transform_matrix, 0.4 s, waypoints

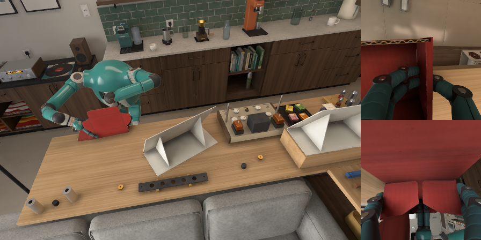R 541 5 901, -17 75 -64, -97 -23 0, 123, tips 0 -71 147, 12 69 148, -12 70 147. L 496 203 894, -5 19 -98, -13 97 20, 4, tips 0 13 144, 12 -9 144, -12 -7 144. Base. Camera 1512 638 1854, -73 -5 -68, 0 100 -7
right matrix: 0.145 -0.974 -0.174 0.541 -0.624 -0.226 0.748 0.005 -0.768 0.000 -0.641 0.901; gripper: 0.123; thumb: 0.000 -0.071 0.147; index: 0.012 0.069 0.148; middle: -0.012 0.070 0.147
left matrix: -0.991 -0.127 -0.048 0.496 -0.134 0.972 0.192 0.203 0.023 0.197 -0.980 0.894; gripper: 0.004; thumb: 0.000 0.013 0.144; index: 0.012 -0.009 0.144; middle: -0.012 -0.007 0.144
base: 0.000 0.000 0.000

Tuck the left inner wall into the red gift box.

right matrix: 0.145 -0.974 -0.175 0.542 -0.624 -0.227 0.748 0.006 -0.768 0.001 -0.640 0.901; gripper: 0.109; thumb: 0.000 -0.062 0.149; index: 0.012 0.063 0.150; middle: -0.012 0.065 0.149
left matrix: -0.991 -0.127 -0.048 0.496 -0.134 0.976 0.172 0.203 0.025 0.177 -0.984 0.890; gripper: 0.000; thumb: 0.000 0.002 0.139; index: 0.012 -0.002 0.141; middle: -0.012 0.000 0.141
